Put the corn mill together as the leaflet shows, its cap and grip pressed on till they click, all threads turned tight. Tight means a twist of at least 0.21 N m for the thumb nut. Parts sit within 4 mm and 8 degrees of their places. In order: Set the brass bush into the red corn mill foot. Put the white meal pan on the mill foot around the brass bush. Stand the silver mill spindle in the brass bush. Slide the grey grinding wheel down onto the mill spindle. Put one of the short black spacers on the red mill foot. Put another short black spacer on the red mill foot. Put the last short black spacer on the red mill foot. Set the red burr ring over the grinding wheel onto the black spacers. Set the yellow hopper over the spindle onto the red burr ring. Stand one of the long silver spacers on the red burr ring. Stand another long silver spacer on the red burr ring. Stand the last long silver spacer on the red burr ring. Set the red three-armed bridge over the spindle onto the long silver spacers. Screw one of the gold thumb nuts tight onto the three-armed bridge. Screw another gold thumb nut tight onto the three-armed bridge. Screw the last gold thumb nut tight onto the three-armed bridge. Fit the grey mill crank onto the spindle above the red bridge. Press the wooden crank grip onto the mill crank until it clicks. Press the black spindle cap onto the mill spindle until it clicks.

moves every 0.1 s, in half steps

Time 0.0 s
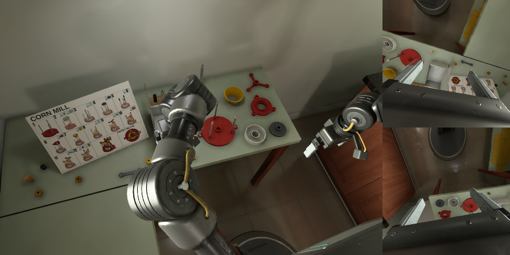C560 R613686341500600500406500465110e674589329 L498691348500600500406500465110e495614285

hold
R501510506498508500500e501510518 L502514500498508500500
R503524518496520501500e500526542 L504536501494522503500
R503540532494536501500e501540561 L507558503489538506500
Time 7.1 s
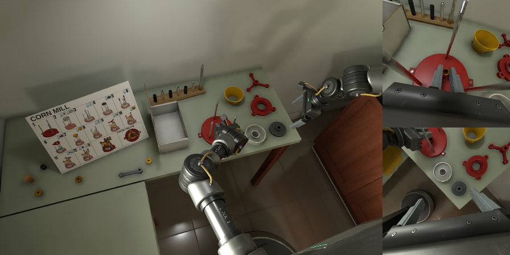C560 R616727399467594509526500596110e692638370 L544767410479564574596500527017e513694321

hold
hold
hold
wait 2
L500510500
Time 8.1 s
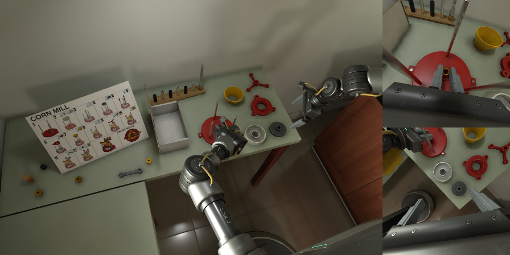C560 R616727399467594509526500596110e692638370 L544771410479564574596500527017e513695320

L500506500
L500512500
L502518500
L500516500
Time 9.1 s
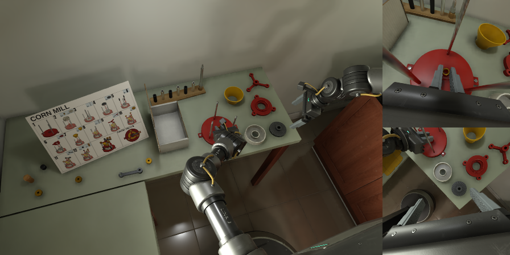C560 R616727399467594509526500596110e692638370 L544774410479564574596500527017e514697320

L503490493
L507474479498498498500
L512462460491490493505
L516466443484482488500e494492499
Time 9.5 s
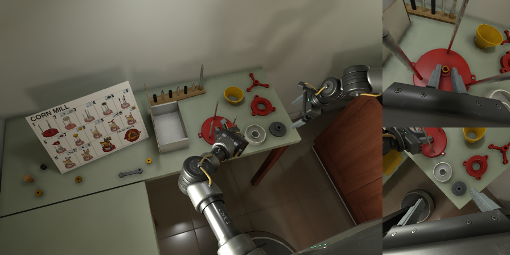C560 R616727399467594509526500596110e692638370 L545770406479566572596499529025e512696320

L525478425475472483513e513504506
L531488408466464479500e532510513
L537494395457456472510e546492523
L538496387451450469500e549454533
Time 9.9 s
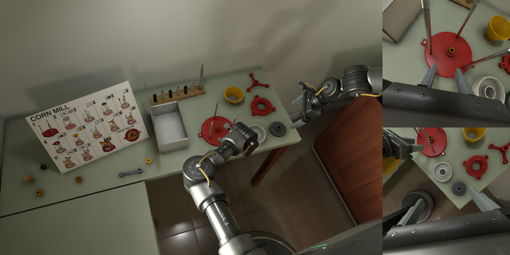C560 R616727399467594509526500596110e692638370 L550767390476582553587494549048e516696321

L535492396451450471505e544422536
L531490408458456476500e530420528
L522486430467466481500e521436519
L517486449476476485500e512456510
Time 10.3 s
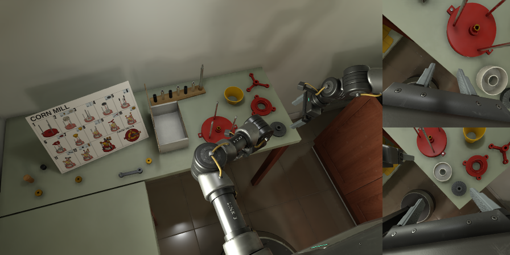C560 R616727399467594509526500596110e692638370 L556765373480595523569497572053e521683326

L511488468482484491500e507472505
Le505484503
L503498495496496499503
hold
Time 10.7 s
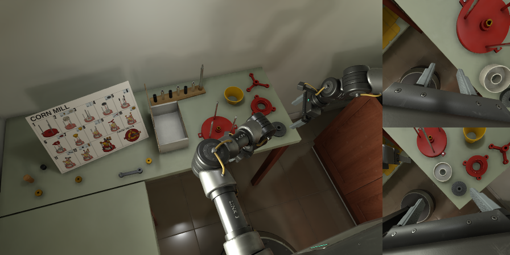C560 R616727399467594509526500596110e692638370 L557764369483598514563500577053e522679327

hold
hold
hold
B504500496
B515500484
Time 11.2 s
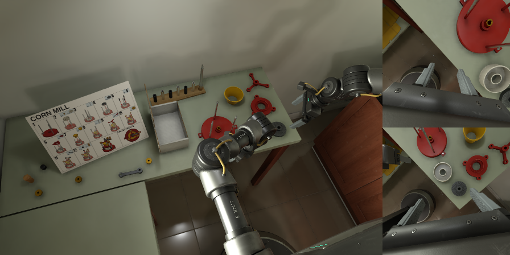C560 R616727399467594510527499596110e692638370 L557763369483598514563500577056e523679328

B530499467
R503504508498500500500 L501504506 B544498451
L503506510 B553497442
L505506507498502500500 B556497439
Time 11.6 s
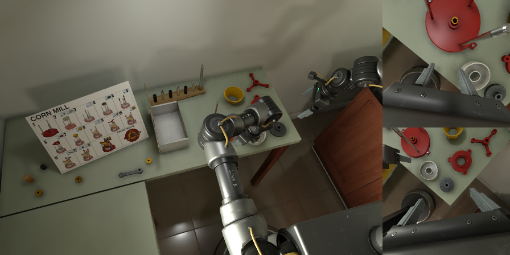C560 R630727414469594513538500592110e703638375 L569764391485598516572500569056e529679355

R502500500 B555497440
B545498450
B534499463
L497496494 B519499479
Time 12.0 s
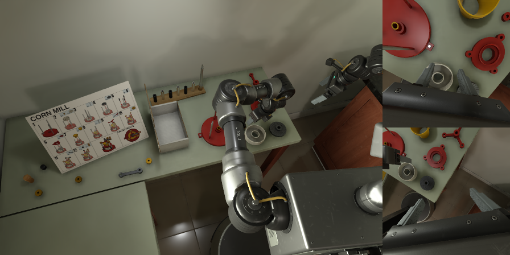C560 R651727430470594517551501586110e716638381 L586764417487598517582501557056e541679386

R495496495 L495496495
hold
R495494493
L498498498
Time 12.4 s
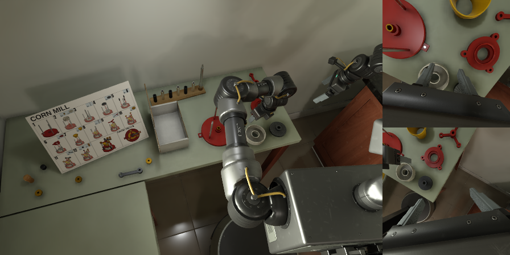C560 R651726430471594518552500585110e717638381 L587763417488598518583500556056e542679388

L501502504
L501502504500498500500
hold
hold
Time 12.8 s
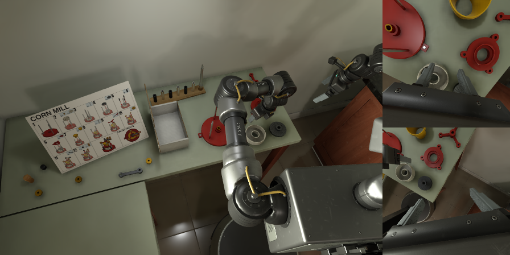C560 R652727430471594518553500585110e717638381 L587764418487598518582500557056e542679388

hold
hold
L500502500
L502510488495496497500e498498500
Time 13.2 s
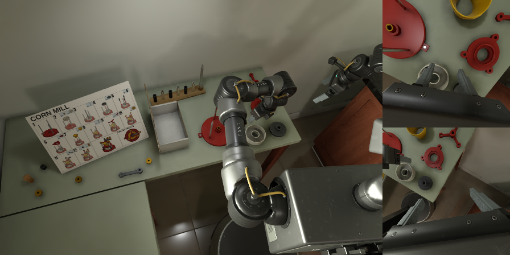C560 R652727430471594518553500585110e717638381 L587764418487598518582500557056e542679388

L504516473491490493500e492494499
L506516459488484488500e486490500
L505512453486482486500e478492499
L507508450484480486500e475490498
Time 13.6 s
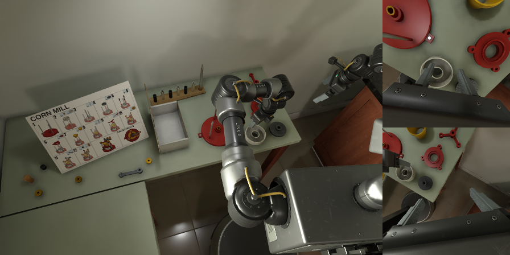C560 R652727430471594518552500585110e717638381 L588766411493599510577499564056e540678388

L505510453484482486500e478492499
L507510463488486490500e484492498
L504514473491490491500e486496498
L502510484
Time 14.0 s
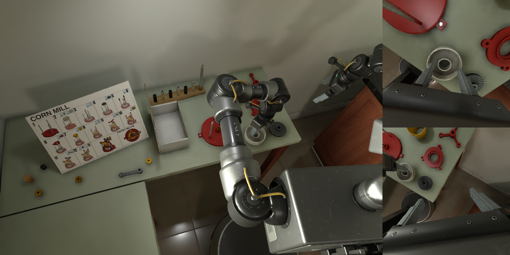C560 R652727430471594518553500585110e717638381 L589769404499600501570500571056e536676388

hold
hold
hold
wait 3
L500520500
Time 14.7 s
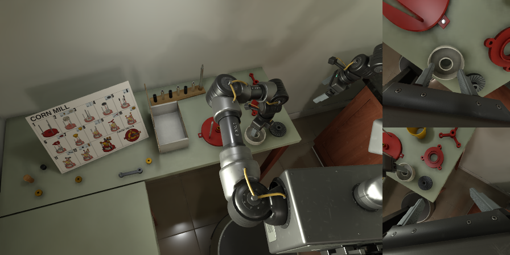C560 R652727430471594518553500585110e717638381 L589769403500600500570500572056e536676388

L500538500
L500548498
L500540500
L500534500
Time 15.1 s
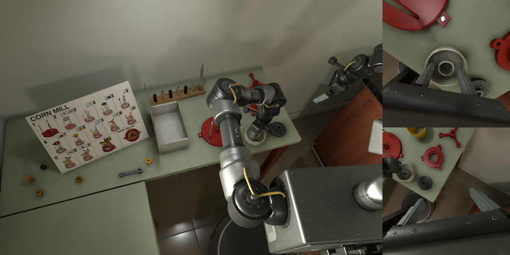C560 R652727430471594518553500585110e717638381 L589777403500600500570500572056e537682387

L498528500
L498518498
hold
L500502500
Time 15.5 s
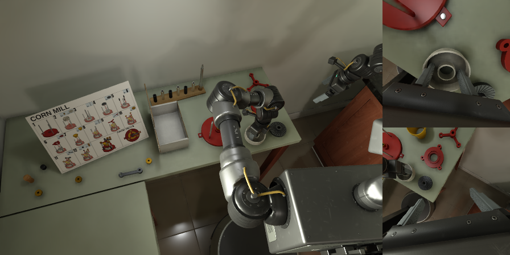C560 R652727430471594518553500585110e717638381 L589781403500600500570500572056e537685387

L500500500500500500471
hold
hold
hold
hold
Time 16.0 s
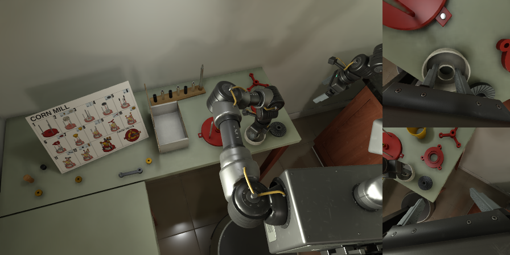C560 R652727430471594518553500585110e717638381 L589781403500600500570500572039e537685387

hold
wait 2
L498464500
L496428501e488444504
L492396503e486404502
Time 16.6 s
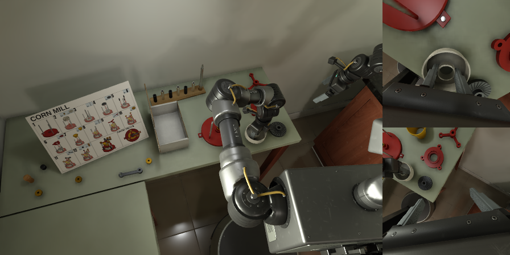C560 R652727430471594518553500585110e717638381 L589775403500600500570500572039e536680387

L488384500e492380499
L484376500e487376492
L480378501e478392485
L474390502e473408480
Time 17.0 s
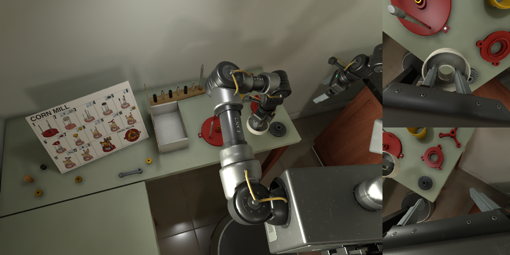C560 R652727430471594518552500585110e717638381 L586755403500600500570500572039e533658386

L466400505e474408476
L453414507e463416471
L438426507
L421448510
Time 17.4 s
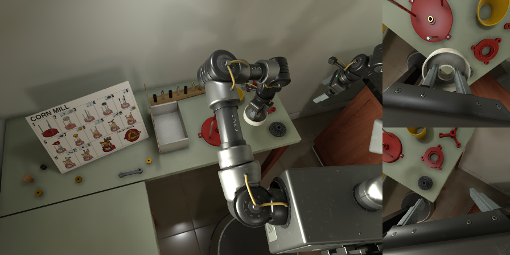C560 R652727430471594518552500585110e717638381 L577735404500600500570500572039e525643381

L406468510
L391486512
L385494515
L399500513
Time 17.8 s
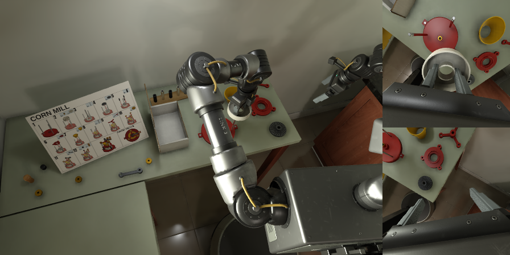C560 R651727430471594518553500585110e717638381 L558731407500600500570500572039e510641375

L419504510
L442522507e468510487
L460548504
L478584503
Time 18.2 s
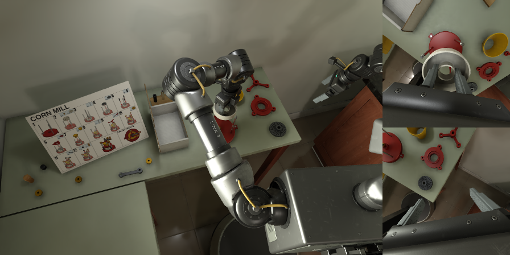C560 R651727430471594518553500585110e717638381 L546733408500600500570500572039e502643372

L490610501
L498622500
L500622500
L502608500
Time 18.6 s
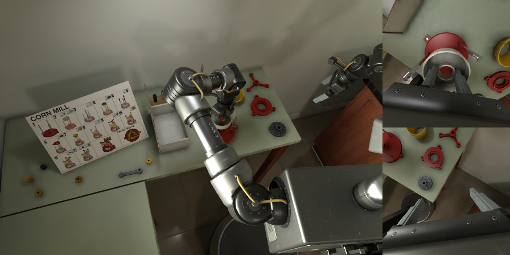C560 R651727430471594518553500585110e717638381 L544757409500600499570500571039e502658376

L502588498
L500550498
L500522498
hold
